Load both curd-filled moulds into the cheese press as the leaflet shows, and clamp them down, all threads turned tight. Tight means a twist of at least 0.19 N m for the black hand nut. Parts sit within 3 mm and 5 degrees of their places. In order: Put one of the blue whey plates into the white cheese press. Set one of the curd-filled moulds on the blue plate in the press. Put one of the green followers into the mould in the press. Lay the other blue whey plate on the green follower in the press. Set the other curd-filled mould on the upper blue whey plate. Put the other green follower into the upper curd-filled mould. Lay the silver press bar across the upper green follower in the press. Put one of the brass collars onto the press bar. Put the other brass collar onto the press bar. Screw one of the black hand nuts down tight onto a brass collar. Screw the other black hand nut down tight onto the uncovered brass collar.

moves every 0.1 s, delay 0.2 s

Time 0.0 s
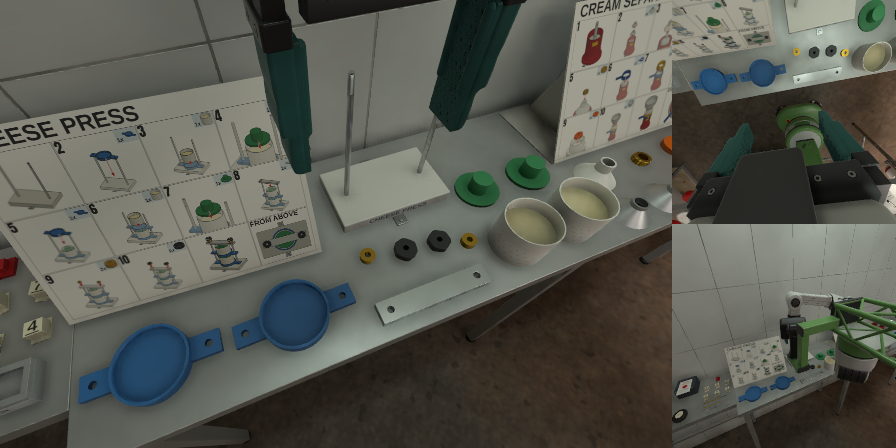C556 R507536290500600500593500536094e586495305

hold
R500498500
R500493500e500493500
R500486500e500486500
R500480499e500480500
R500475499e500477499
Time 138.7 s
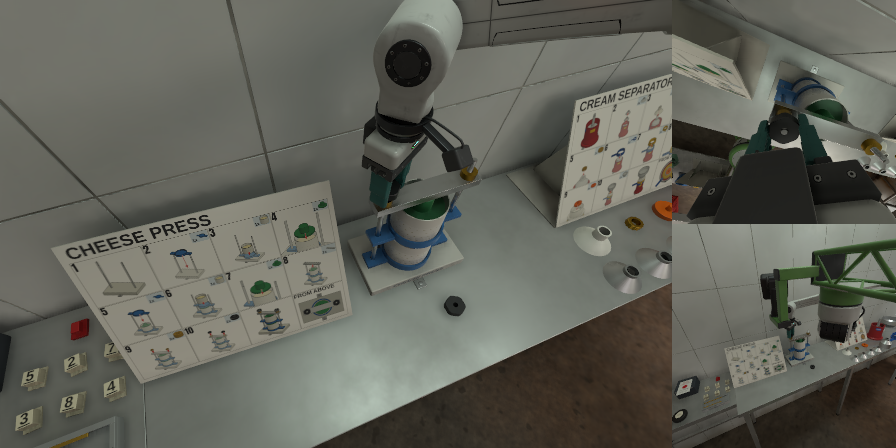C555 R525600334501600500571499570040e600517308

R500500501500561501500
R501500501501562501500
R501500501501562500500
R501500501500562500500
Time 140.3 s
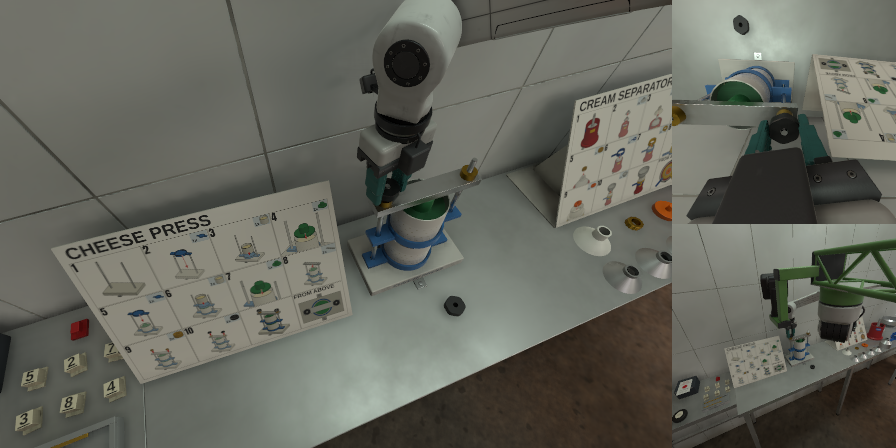C555 R525600334500600501406500465040e596508308

R501500498500562500500
R501500498499562500500
R501500498499562501500
R501500498500562501500
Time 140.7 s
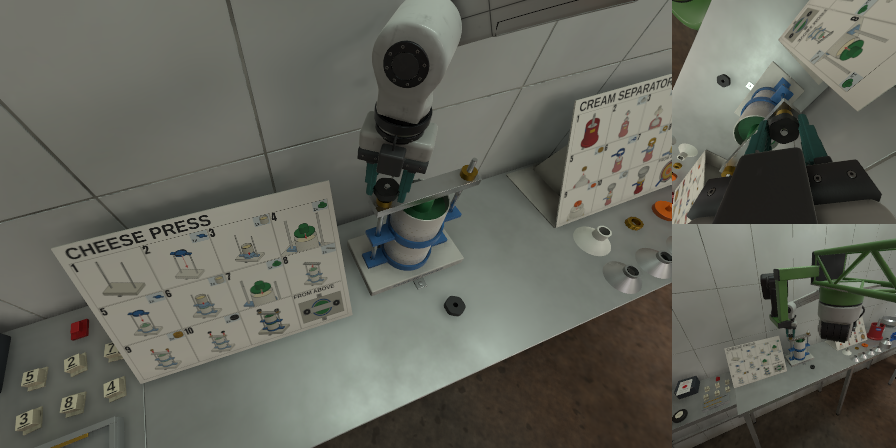C555 R525600334501600501414500551040e595505308

R500500499500562500500
R500500499500561500500
R500500499500553500510
R500500499500512500508
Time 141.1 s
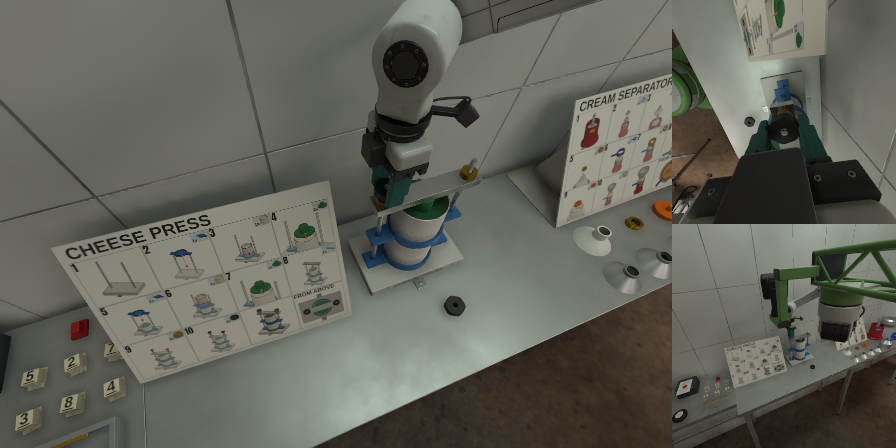C555 R525600334501600500486500599040e592501308

R500500499500468500500
R500500499500444500500
R500500500500438500500
R500500500500438499500
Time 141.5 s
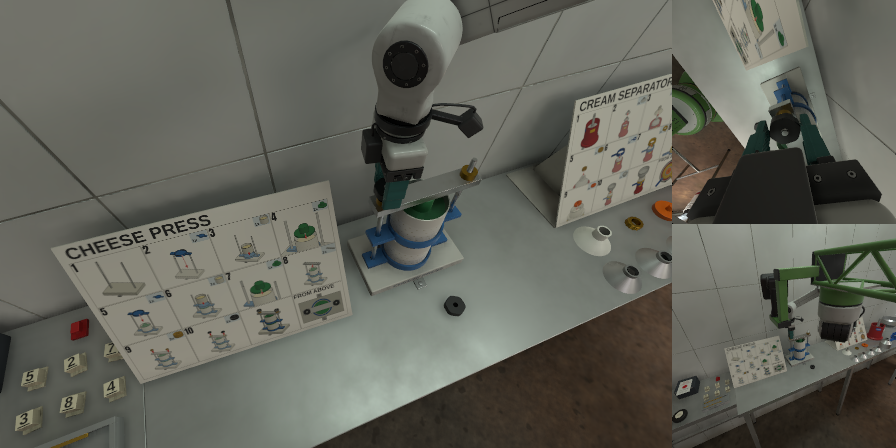C555 R525600334500600500464500593048e593502308

R500499500500438499500
R500499500500438500500
R501499500500439500500
R501500500500439500500
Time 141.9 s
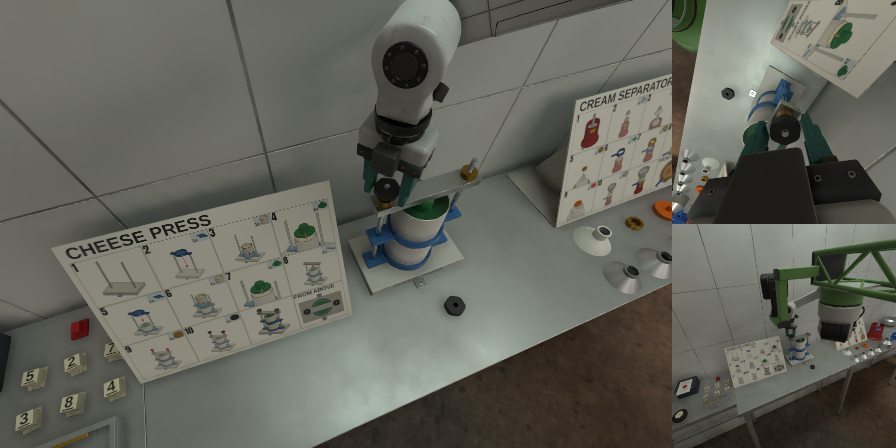C555 R525600334500600500405500530048e595506308

R500500500500438499500
R500500500500438499500
R499500500500438500500
R500500500500439500500
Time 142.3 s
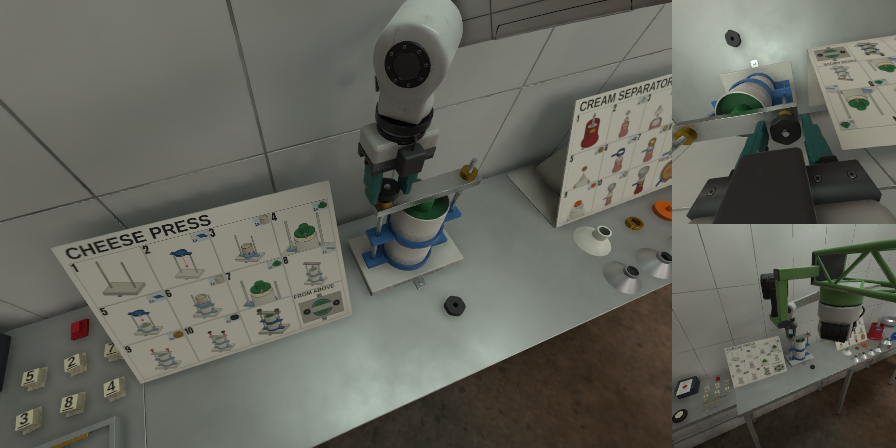C555 R525600334501600501417501444048e597509309

R501499500500439499500
R500499499500438499500
R500500499499438500500
R500500500499439500500
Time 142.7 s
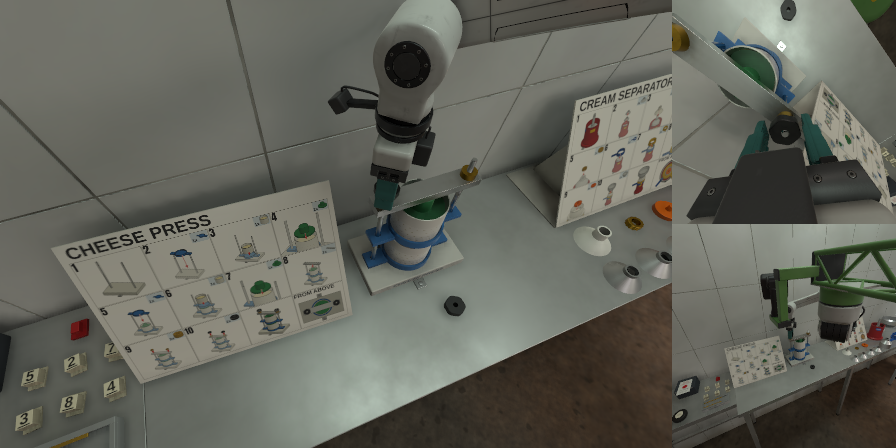C555 R525600334501600501491501400048e598512308

R500500500500439500500
R500499500500438499500
R500500500500438499500
R500500500500438500500
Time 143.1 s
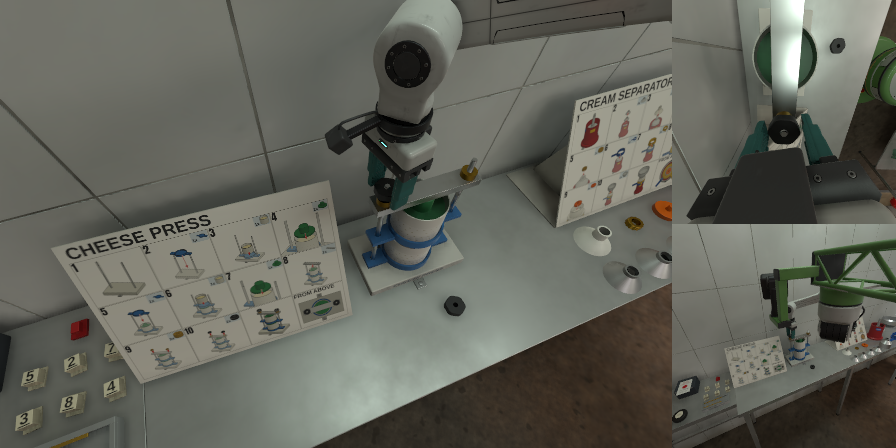C555 R525600334501600500572500430048e599514308

R500500500500439500500
R500499500500439499500
R500499500500438499489
R500500499500438500500
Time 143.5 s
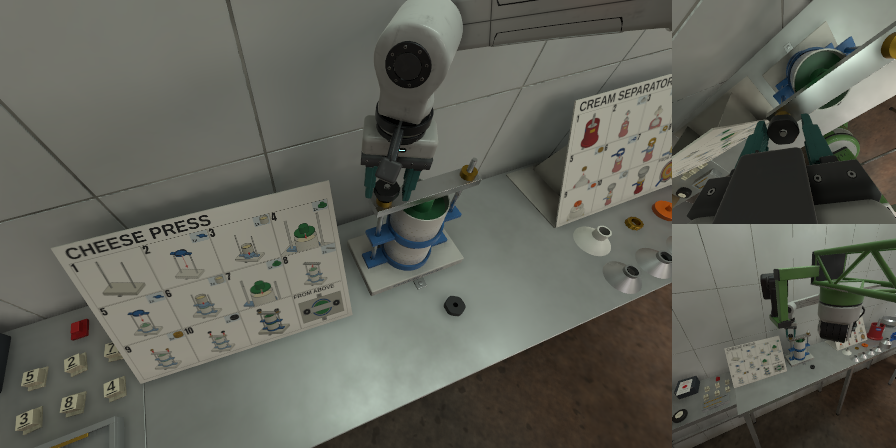C555 R525600334501600501599499511048e599516308

R500500499500443500500
R500500500500463499500
R500499500500485499500
hold
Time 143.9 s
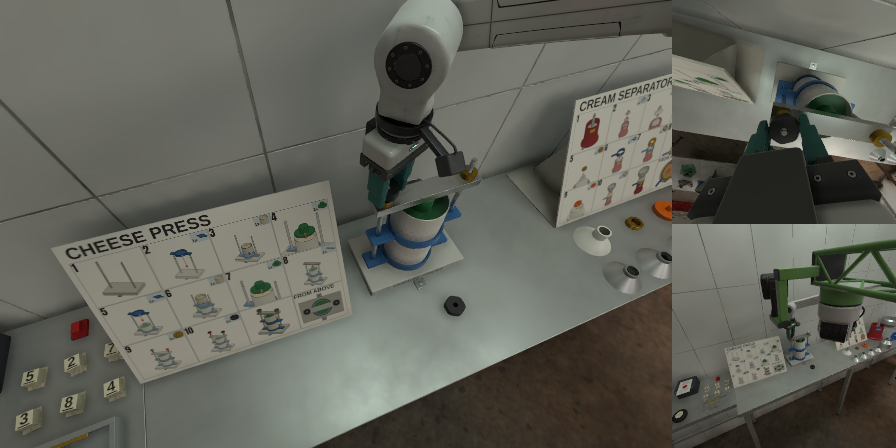C555 R525600334500600501564499576041e600517308

R500500500500500500496
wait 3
R500500500500525500500
R500500500500550500500
R500500500500561500500
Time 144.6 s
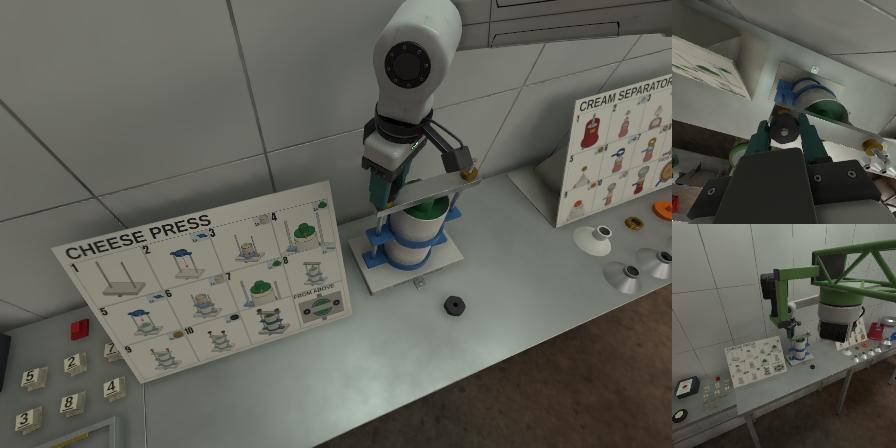C555 R525600334500600500572499570041e600517308

R501500500500561501500
R501500501501562501500
R501500501500562500500
R501500501500562500500
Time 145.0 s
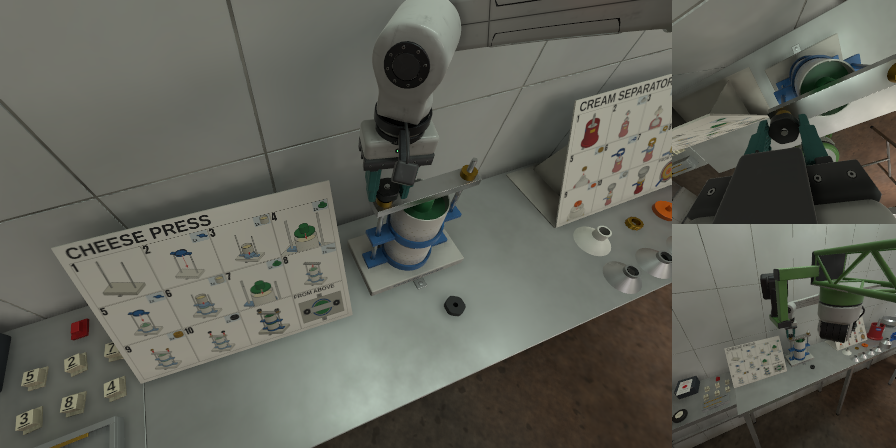C555 R525600334500600500599500489041e599516308

R501500500501562500500
R501500500501562500500
R502500500501562501500
R502500500501562501500
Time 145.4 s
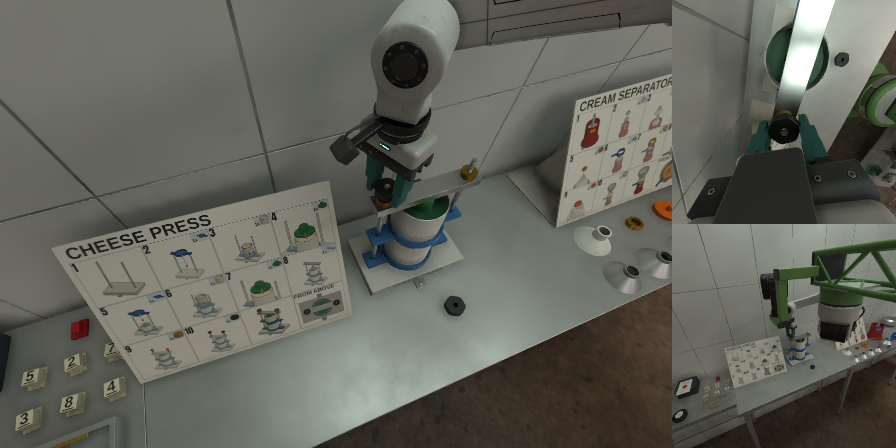C555 R525600334501600500554500416041e598514309

R502500500500562500500
R502500500500562500500
R502500499500562500500
R502500499500562500500
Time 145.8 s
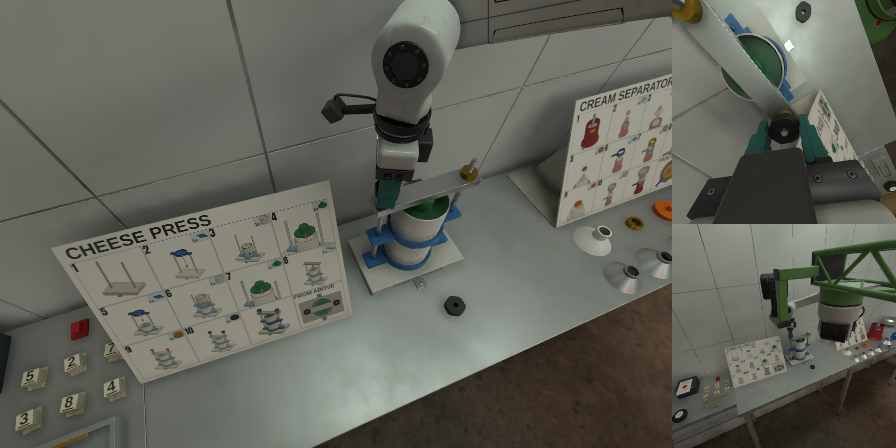C555 R525600334500600500468500405041e598512309

R502500499500561500500
R502500499500561500500
R502500499500562500500
R501500498500562500500
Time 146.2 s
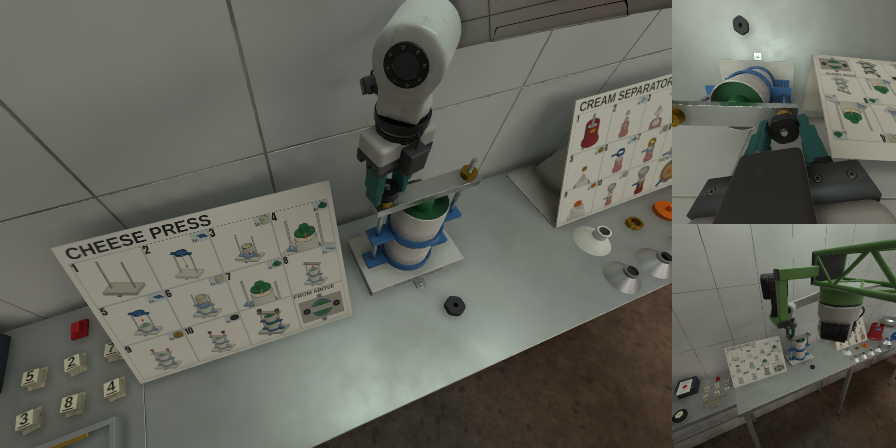C555 R525600334500600501406500465041e597509309

R501500498500562500500e494488500
R501500498500562500500
R501500498500562501500
R501500498500561501500
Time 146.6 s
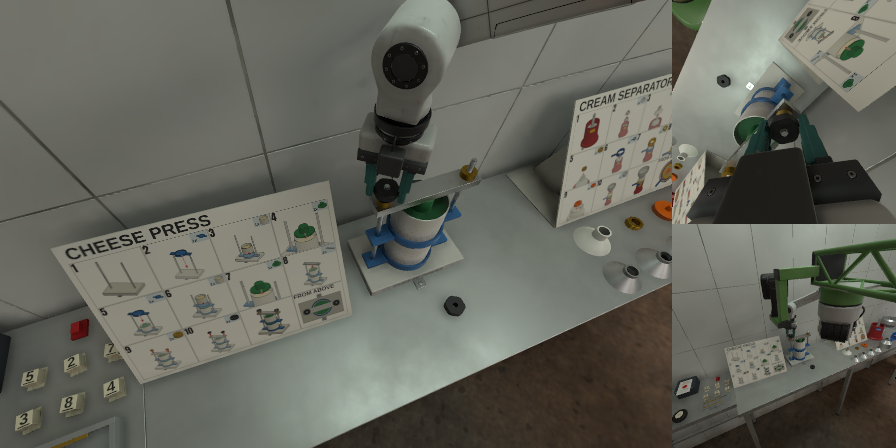C555 R525600334501600501414500551041e594505309

R500499499500561501500
R500499499500562501500
R500499499500554501510
R500499499500512500507
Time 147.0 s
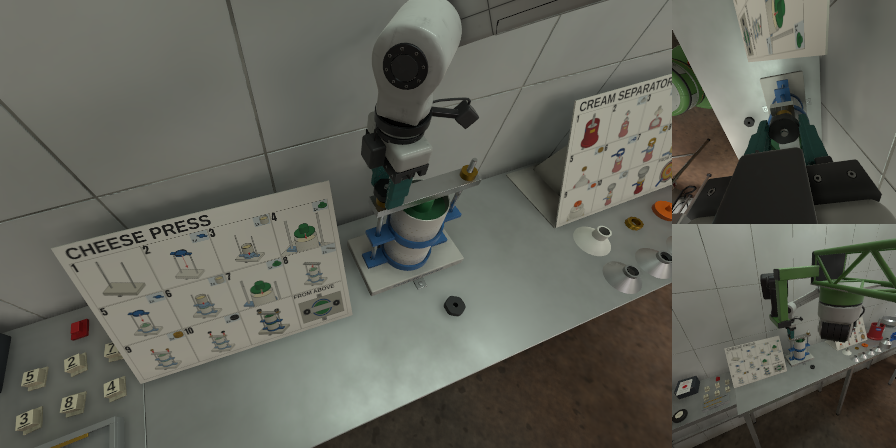C555 R525601334501600501486500599041e592501308

R500499499500467500500
R500499499500444500500
R500500500500439500500
R500500500500438499500
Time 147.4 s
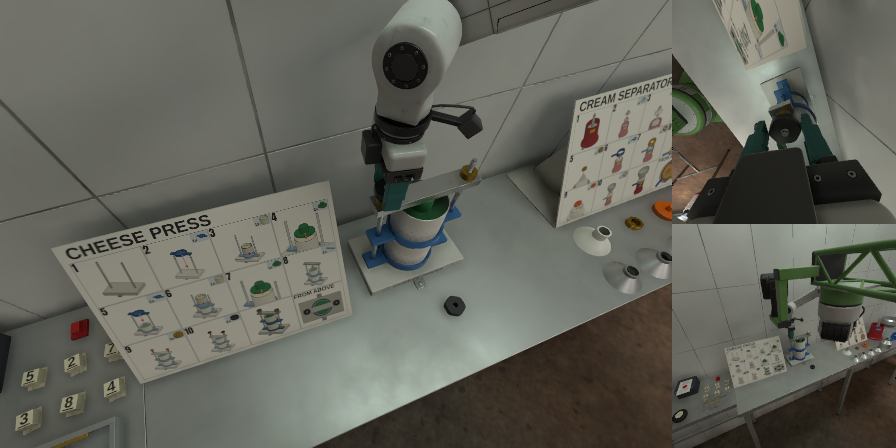C555 R525600334500600500464500593051e593502308

R500500500500438499500
R500500500500438500500
R500500500500438500500
R501499500500439500500
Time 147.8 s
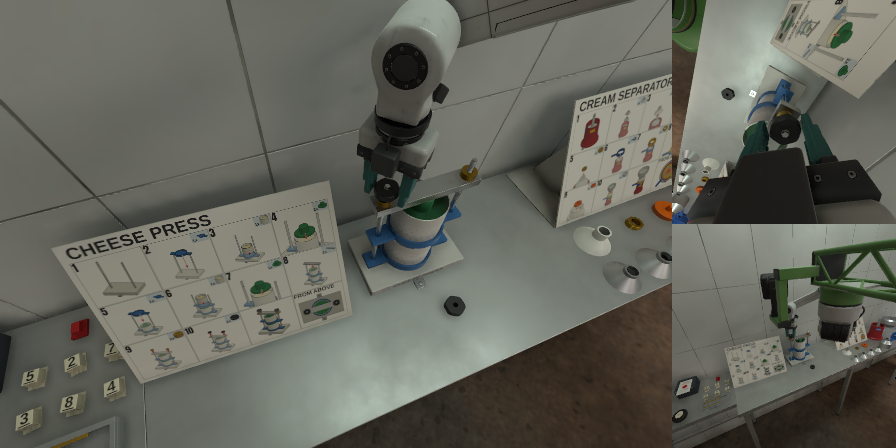C555 R525601334500600500405500530048e595506309

R500499500500439499500
R501500500500438499500
R500500499500438500500
R500500500500439500500
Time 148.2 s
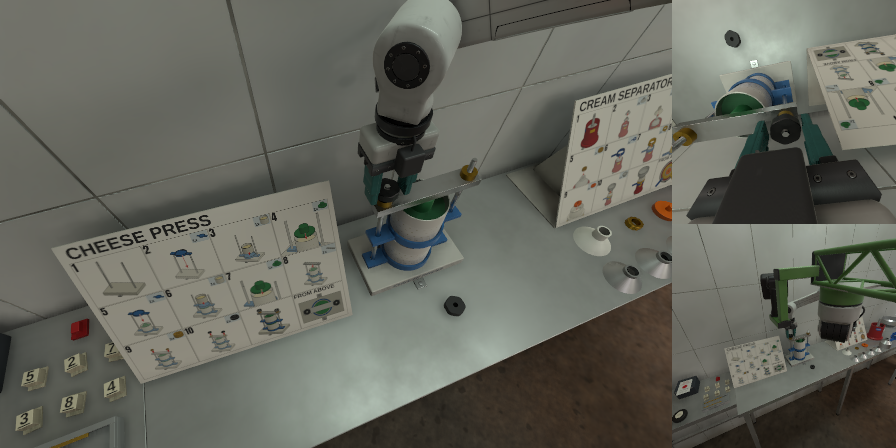C555 R525601334501600500417501445048e597509309

R500500500500439500500
R499500500500438499500
R500499500500438499500
R500499500500438499500
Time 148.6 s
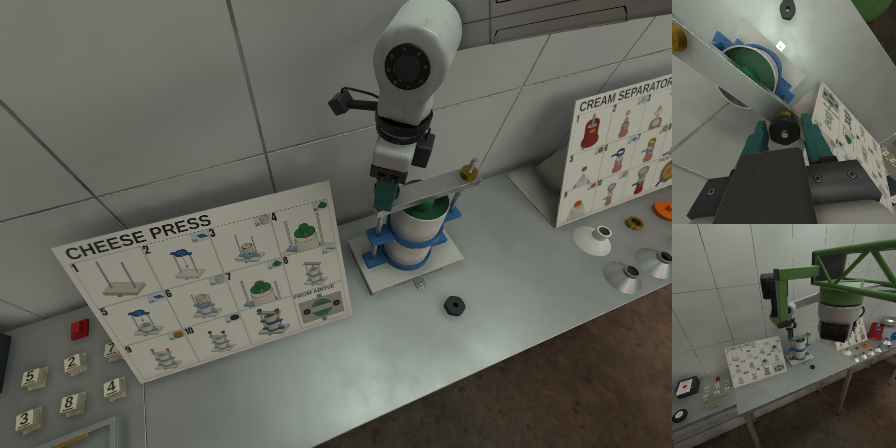C555 R525601334500600501490501400048e598512309

R501500500499439500500
R500500499499439500500
R500500499500438500500
R500499500500438499500
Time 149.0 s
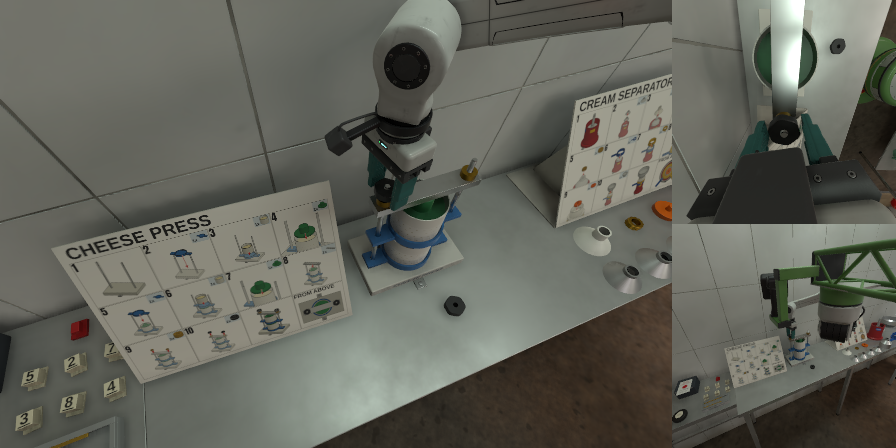C555 R525601334500600500571500430048e599515308

R500499500500438499500
R500500500500438500500
R500500500500439500489
R500500500500439499500
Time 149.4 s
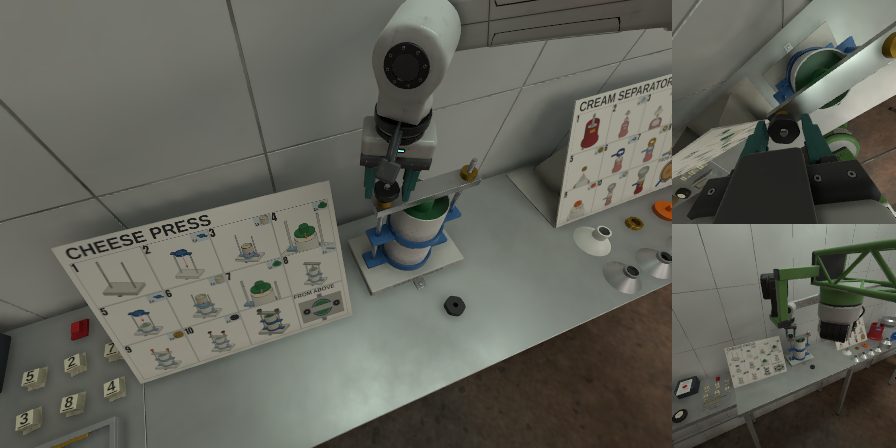C555 R525601334500600500599500512048e600516308

R500500500500442499500
R500500499500463500500
R500499500500486500500
hold
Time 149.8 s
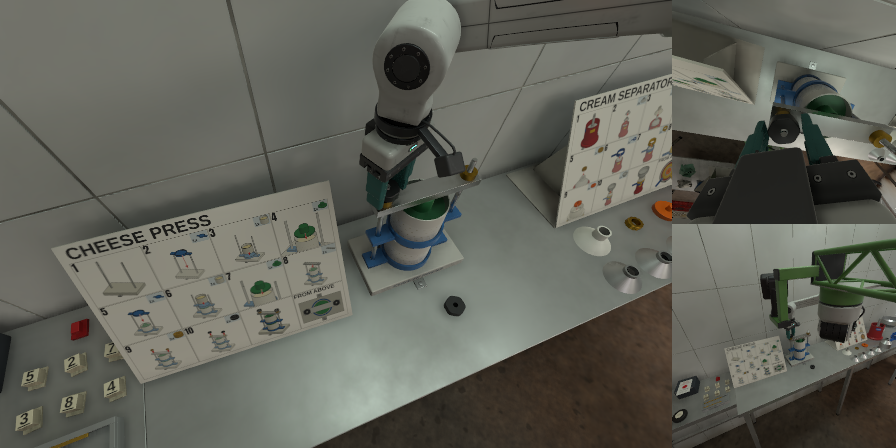C555 R525601334500600500565499576044e600518308

hold
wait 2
R500499500500525500500
R500499500500550500500
R500499500500561500500
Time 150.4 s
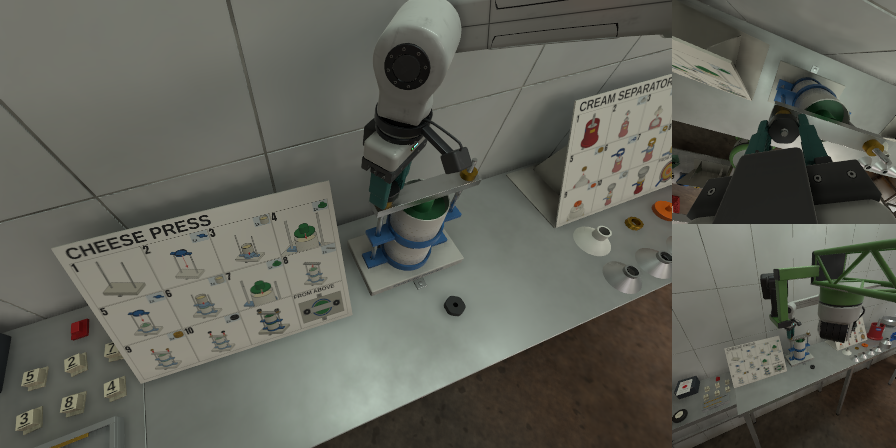C555 R525601334500600500565500576040e600518308

R500499500500561500500
R501499501501561501500
R501499501501562501500
R501499501500562500500
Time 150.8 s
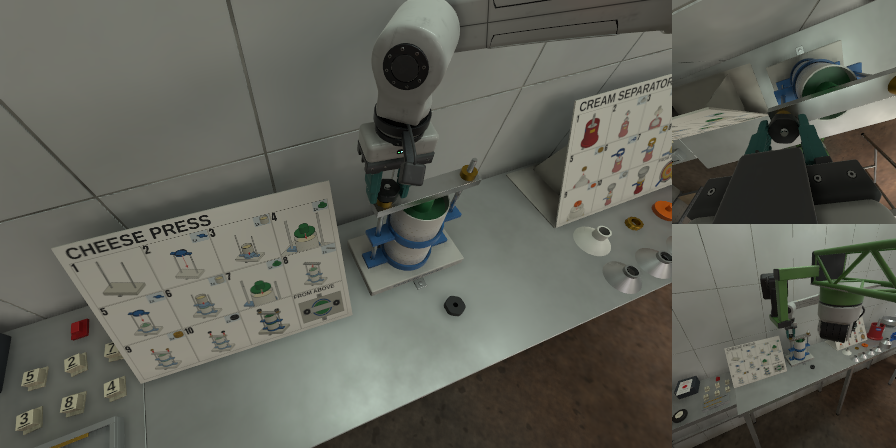C555 R525601334501600500600499500040e599516309

R501499500500562500500
R501499500501562500500
R502499500501562500500
R502499500501562500500
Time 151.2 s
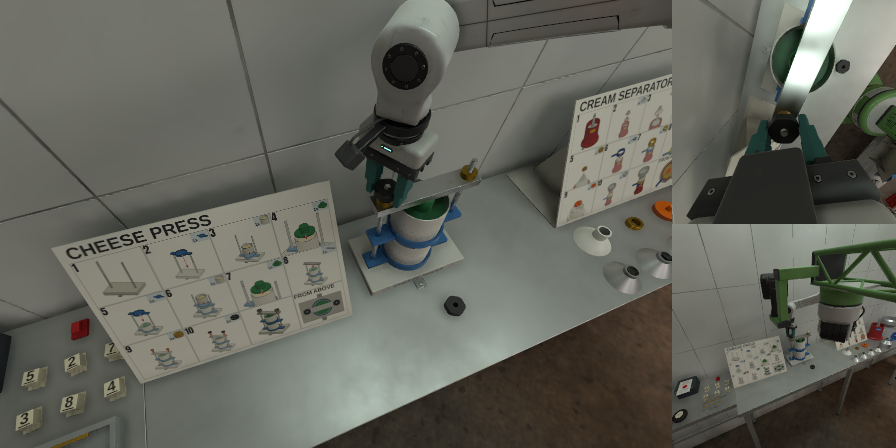C555 R525601334501600500563500422040e598514309

R502499500501562500500
R502499500501562500500
R502499499501561500500
R502499499500561500500
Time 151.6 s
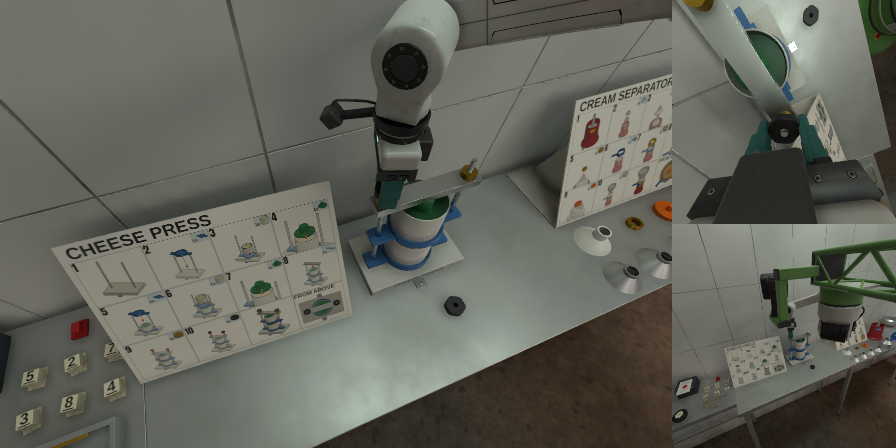C555 R525601334500600500479500402040e598512309

R502499499500562500500
R502499499500562500500
R502499499500562500500
R501499498500562500500
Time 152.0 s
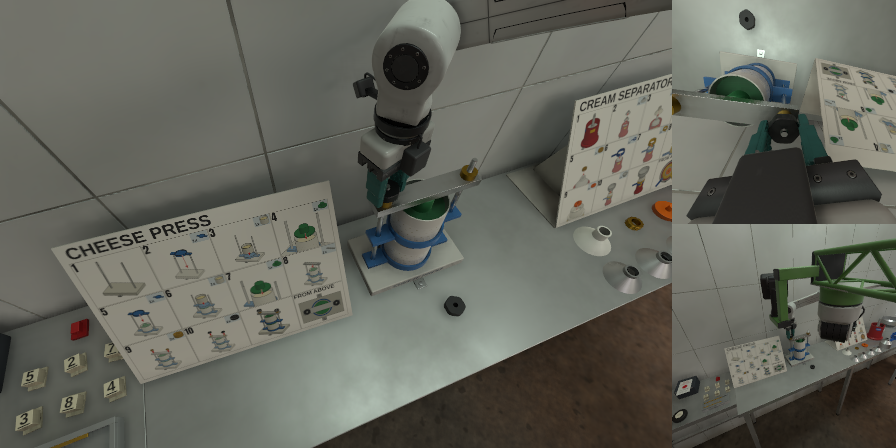C555 R525601334500600501411500455040e597509309

R501499498500562500500
R501499498500561501500
R501499498500561501500
R501500498500562501500
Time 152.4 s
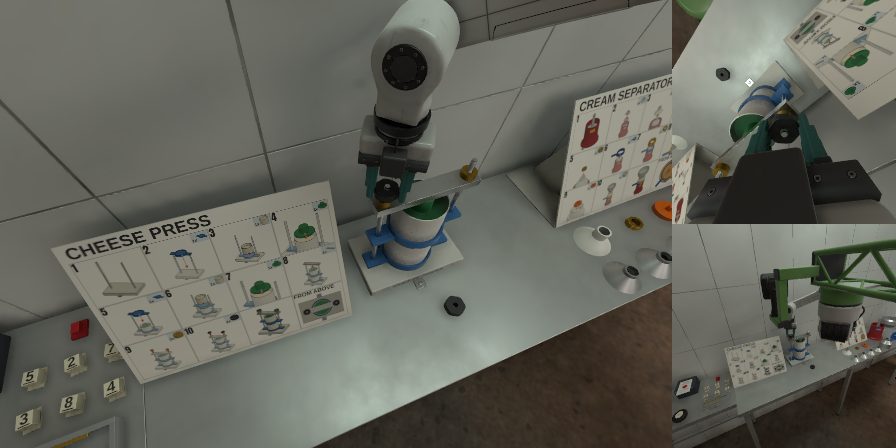C555 R525601334501600501409501541040e595506309

R500500499500562500500
R500500499500562500500
R500500499500554500510
R500499499500515500508
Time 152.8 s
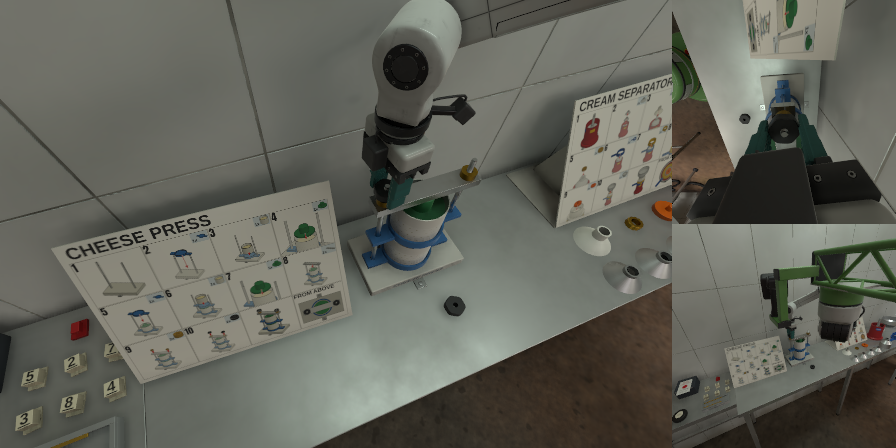C555 R525601334501600500475500597040e593502309

R500499499500472500500
R500500500500449500500
R501500500500444500500
R500500500500444500500
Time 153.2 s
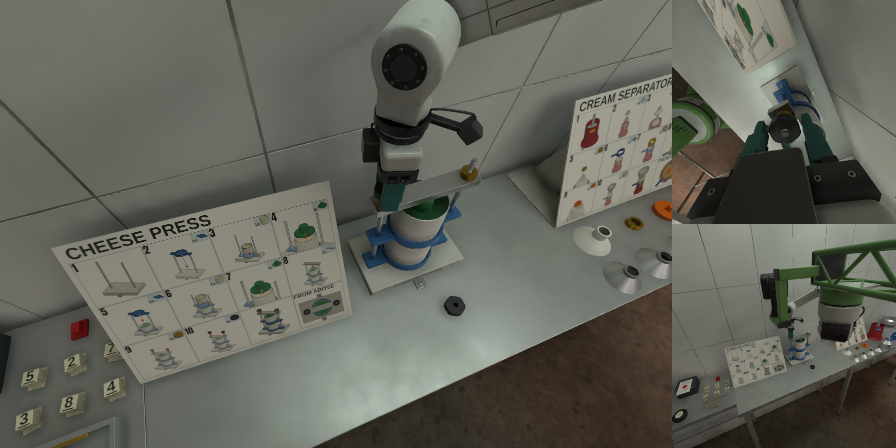C555 R525601334501600500478500598050e593503309

R500499499500445499500
R500500500500445499500
R500499500500445500500
R500500500500445500500
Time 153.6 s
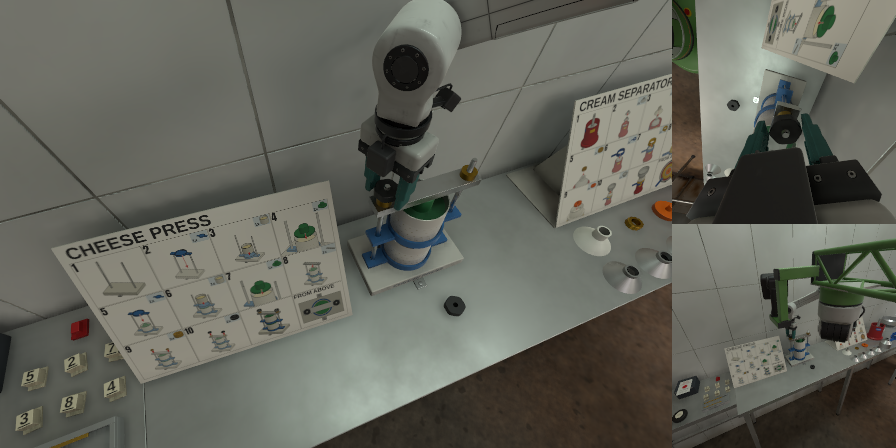C555 R525601334501600500415500552048e595506309

R500500500500444500500
R500500500500444499500
R501500500500445499500
R500499500500445500500
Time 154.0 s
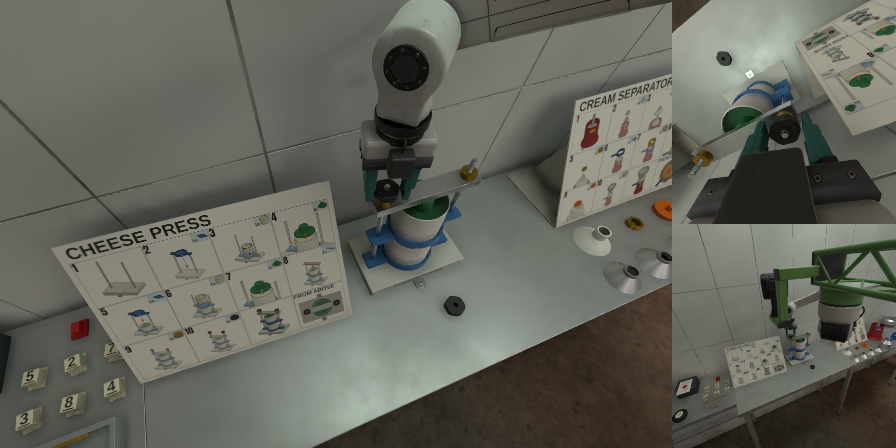C555 R525601334501600500403501475048e596509309

R500499500500445500500
R500500500500444500500
R500500499500444499485
R500499499500445499500
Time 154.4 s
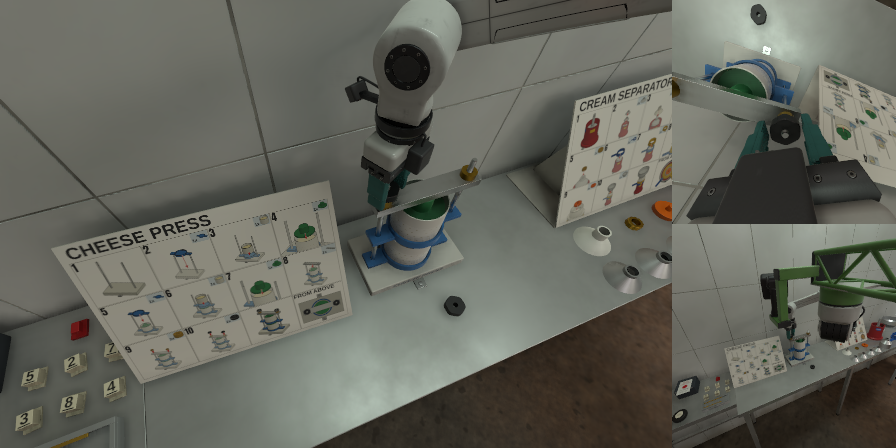C555 R525601334500600501451501413048e598512309

R500499500500448499500
R500500500499467500500
R500500500499487500500
hold
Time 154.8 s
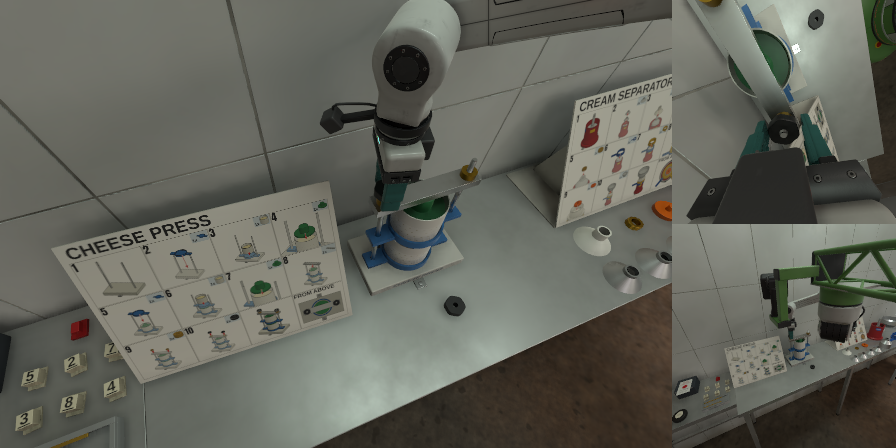C555 R525601334501600501523501403042e598513309

hold
R500500499500501500492
hold
hold
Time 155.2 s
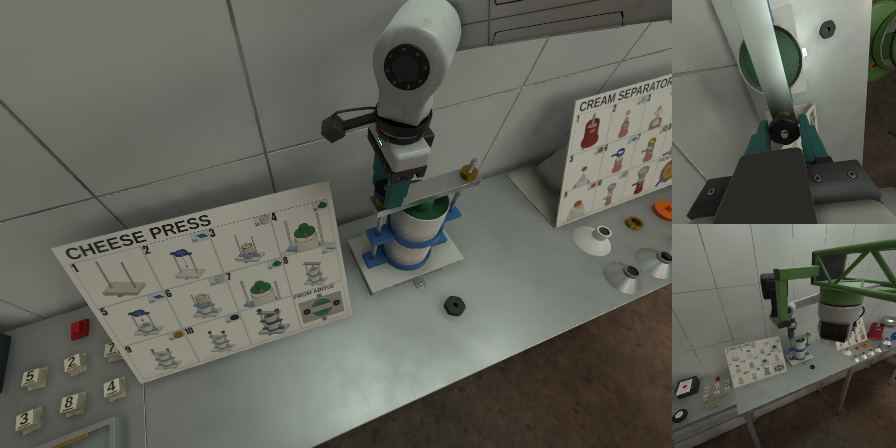C555 R525601334501600501528501404041e598513308

R500500499500523500500
R500500499500547501500
R500500499500558501500
R500500500500559501500
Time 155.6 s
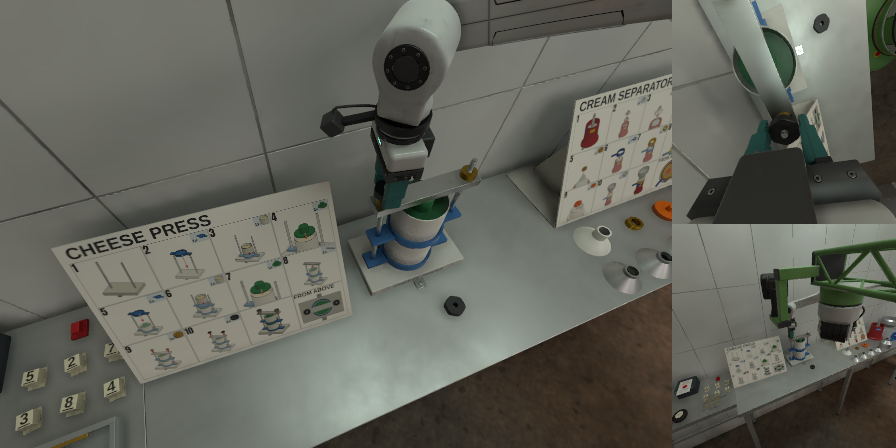C555 R525601334501600501496501400041e598513308

R500500500500559500500
R500500500500559501500
R500500500500559501500
R500500500500559500500
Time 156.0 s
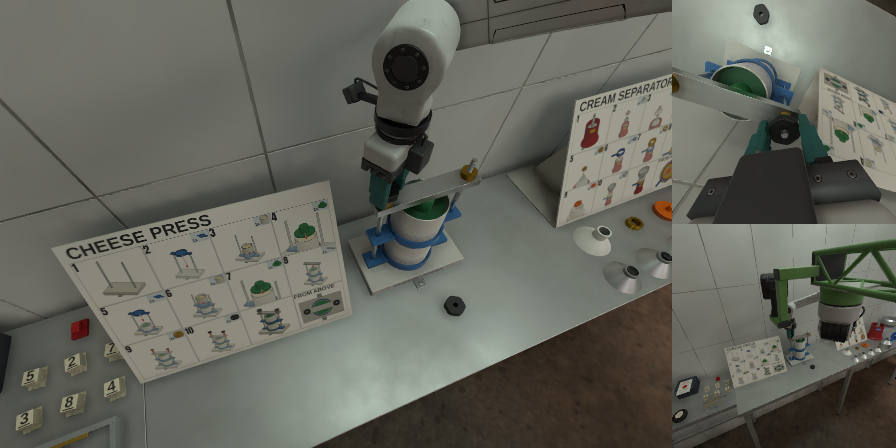C555 R525601334501600500422501437041e597510309

R500500500500559500500
R500500500500559501500
R501500501501559501500
R501500501501558500500
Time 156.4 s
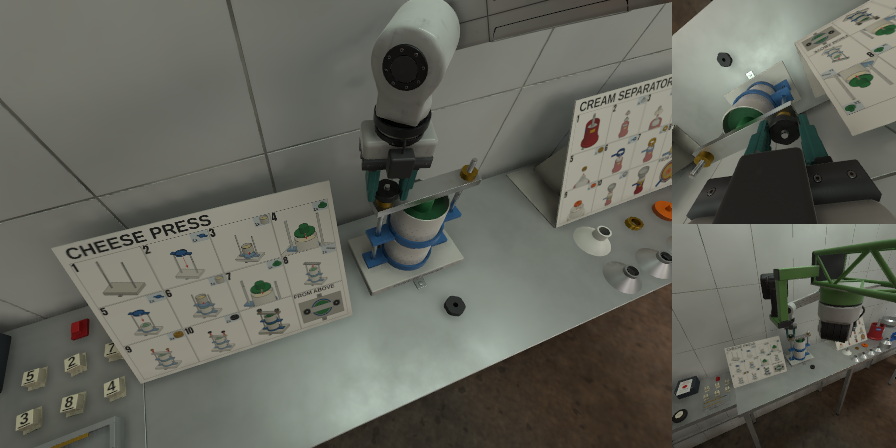C555 R525601334501600500401501517041e595508309

R501500500500548500500
R501500500500537501500
R502500500501532500500
R502500500501531500500
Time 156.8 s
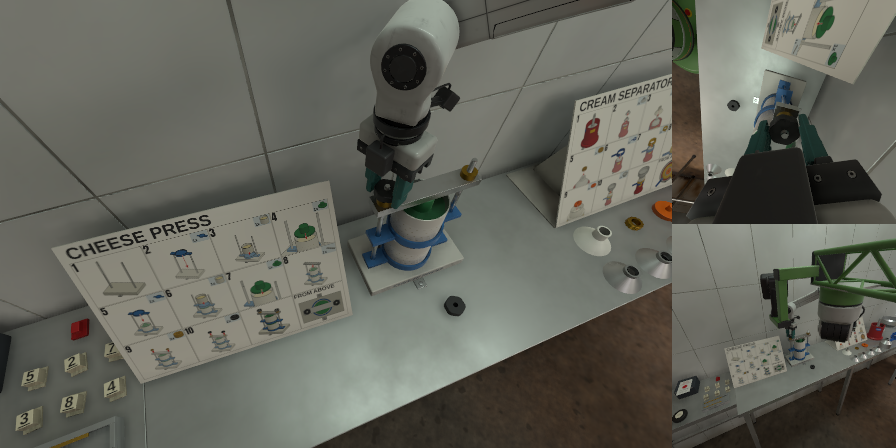C555 R525601334501600500435500576041e594505309

R502500500501531500500
R502500500500529500500
R501500499500519500500
hold
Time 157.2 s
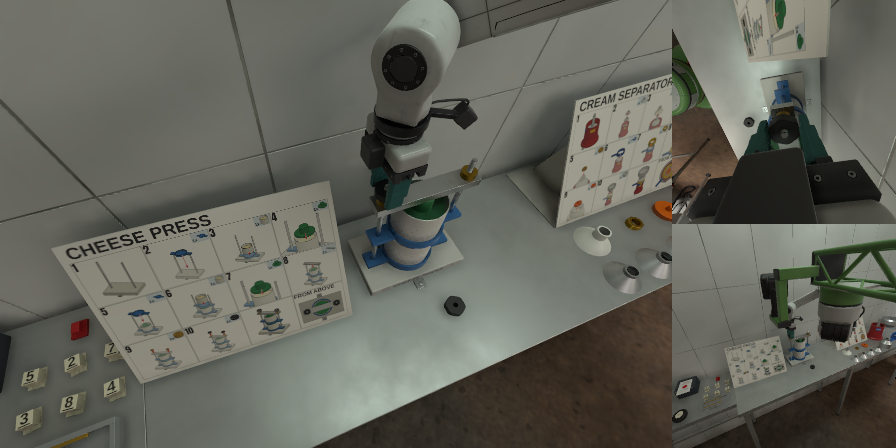C555 R525601334501600500473500596041e593503309

R501500499500502500500
hold
hold
R501500499500500500513
R501499499
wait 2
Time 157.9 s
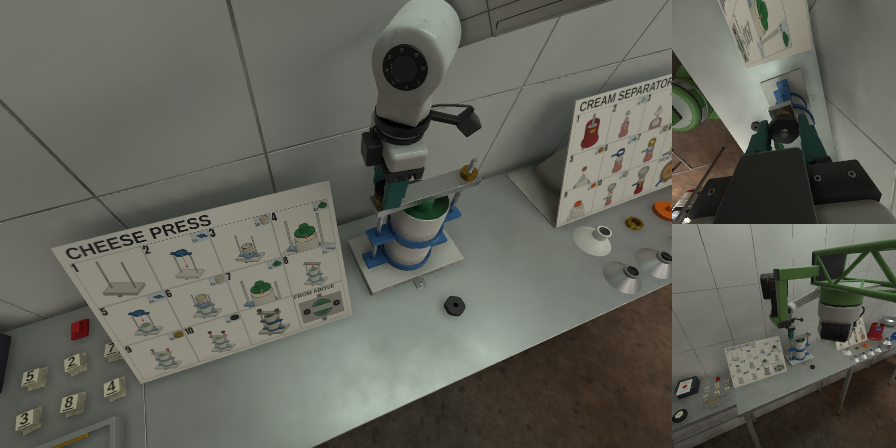C555 R525601334501600500479500598040e593502309

hold
hold
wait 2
R500488500
R500478499500500500505
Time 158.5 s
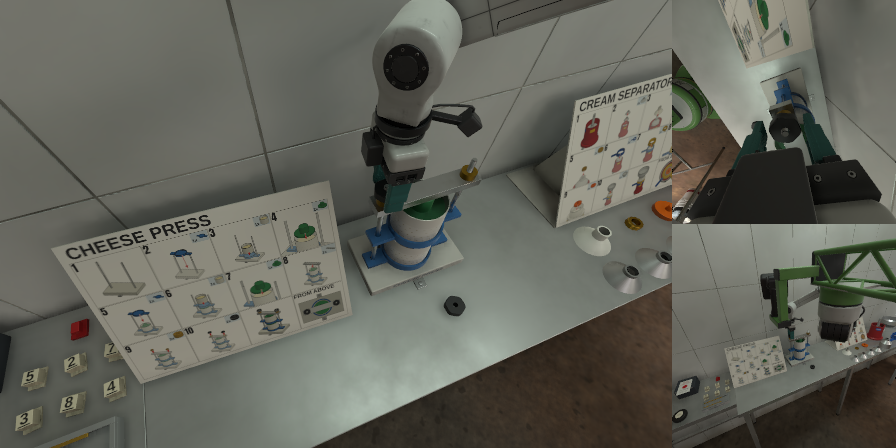C555 R525601334501600500479500598053e593502308

R503475495500496501500
R508481490499490501500
R515488480499481500500e523498489
R521493471500473500500e531506486
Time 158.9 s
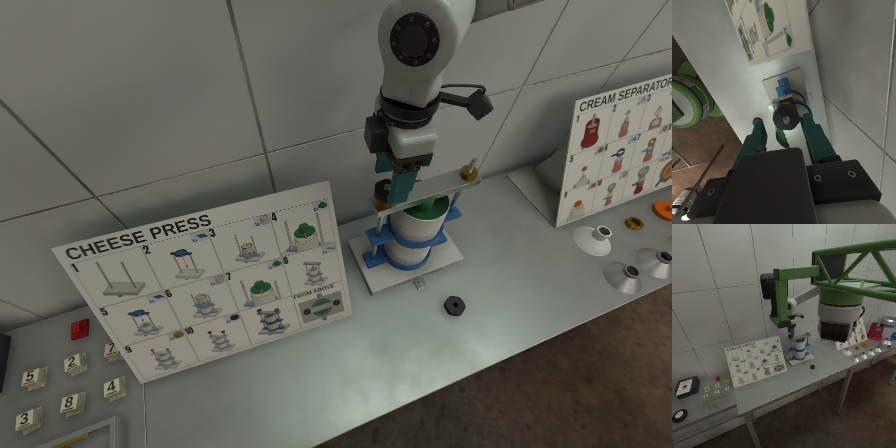C555 R527592332500600500473500596057e596497305

R527496465500466500500e536503481
R530497462500462500500e533498478
R530497461500461499500e532495476
R529499462500462500500e530497475
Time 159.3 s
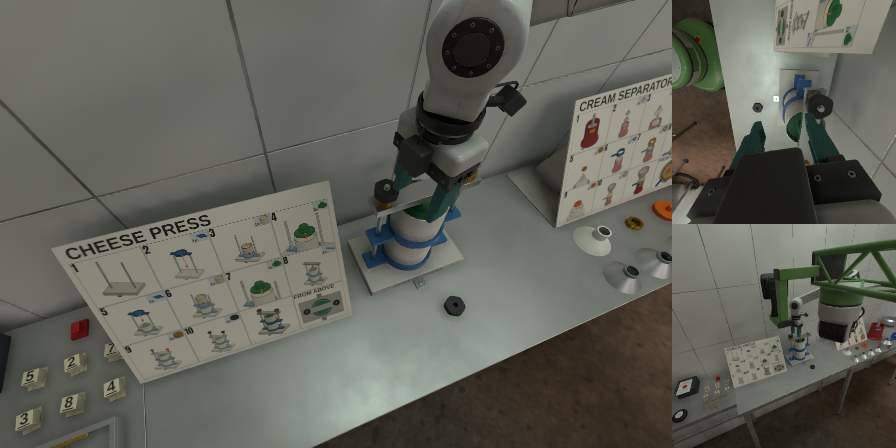C555 R537590318500600500433500574058e610497298

R528504466500461500500
R526509471500461500500
R523515476500461499500
R522521482500461499500
